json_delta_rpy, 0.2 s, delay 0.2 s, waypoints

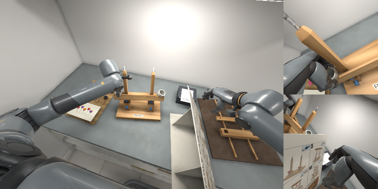R 555 -187 216, 14 9 -99, 85 49 17, 56, tips 17 10 123, 27 82 124, 6 83 124, -16 83 121. L 542 299 155, -21 -4 -98, -90 -39 20, 34, tips 17 -19 124, 26 -70 125, 6 -70 123, -13 -41 62. Base. Head 17 49. Camera 124 23 685, 63 20 -75, 30 -95 0

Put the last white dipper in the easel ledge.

{"right": {"position": {"x": 0.6, "y": 0.2, "z": -0.2}, "rotation": {"roll": -0.1, "pitch": 0.1, "yaw": 0.0}, "thumb": {"thumb_x": 0.0, "thumb_y": -0.1, "thumb_z": 0.1}, "index": {"index_x": 0.3, "index_y": -0.2, "index_z": 0.0}, "middle": {"middle_x": 0.0, "middle_y": 0.5, "middle_z": 0.1}, "ring": {"ring_x": 0.0, "ring_y": 0.4, "ring_z": 0.0}}, "left": {"position": {"x": -1.4, "y": -0.9, "z": -4.3}, "rotation": {"roll": -0.3, "pitch": 0.6, "yaw": -0.1}, "grip": 0.41, "thumb": {"thumb_x": -0.1, "thumb_y": 2.8, "thumb_z": 0.1}, "index": {"index_x": 0.0, "index_y": -2.2, "index_z": 0.1}, "middle": {"middle_x": 0.0, "middle_y": -2.9, "middle_z": -0.1}, "ring": {"ring_x": -0.1, "ring_y": -0.3, "ring_z": -0.5}}, "base": {"forward": 0.1, "left": 0.0, "turn_left": 0.0}, "head": {"pan": 0.1, "tilt": 0.0}}
